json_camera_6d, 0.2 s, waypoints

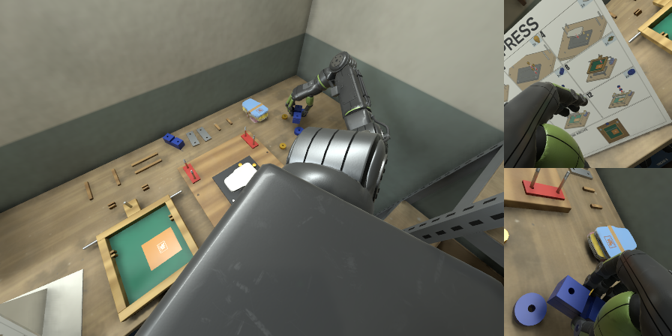R 190 -227 766, 0 54 84, -99 -13 9, 26, tips 15 28 124, 21 68 125, 4 68 125, -12 67 122, -28 67 110. L -455 393 240, 1 54 84, 54 71 -46, 96, tips 15 12 123, 21 -106 124, 4 -106 125, -13 -107 122, -28 -104 102. Base. Head -57 57. Camera 1383, 1 -54 -84
{"right": {"position": [0.190, -0.227, 0.766], "rotation": [-0.163, 0.831, -0.532, -0.987, -0.135, 0.092], "gripper": 0.026, "thumb": [0.015, 0.028, 0.124], "index": [0.021, 0.068, 0.125], "middle": [0.004, 0.068, 0.125], "ring": [-0.012, 0.067, 0.122], "little": [-0.028, 0.067, 0.110]}, "left": {"position": [-0.455, 0.393, 0.240], "rotation": [0.844, -0.456, 0.283, 0.536, 0.710, -0.457], "gripper": 0.096, "thumb": [0.015, 0.012, 0.123], "index": [0.021, -0.106, 0.124], "middle": [0.004, -0.106, 0.125], "ring": [-0.013, -0.107, 0.122], "little": [-0.028, -0.104, 0.102]}, "base": [0.000, 0.000, 0.000], "head": [-0.998, 1.001]}

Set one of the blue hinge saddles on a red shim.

{"right": {"position": [0.193, -0.227, 0.765], "rotation": [-0.164, 0.830, -0.533, -0.987, -0.137, 0.089], "gripper": 0.011, "thumb": [0.015, 0.039, 0.121], "index": [0.021, 0.062, 0.124], "middle": [0.004, 0.066, 0.124], "ring": [-0.012, 0.066, 0.121], "little": [-0.028, 0.067, 0.109]}, "left": {"position": [-0.452, 0.393, 0.238], "rotation": [0.844, -0.454, 0.285, 0.536, 0.711, -0.456], "gripper": 0.096, "thumb": [0.015, 0.012, 0.123], "index": [0.021, -0.106, 0.124], "middle": [0.004, -0.106, 0.125], "ring": [-0.013, -0.107, 0.122], "little": [-0.028, -0.104, 0.102]}, "base": [0.015, 0.010, 0.000], "head": [-0.999, 0.999]}
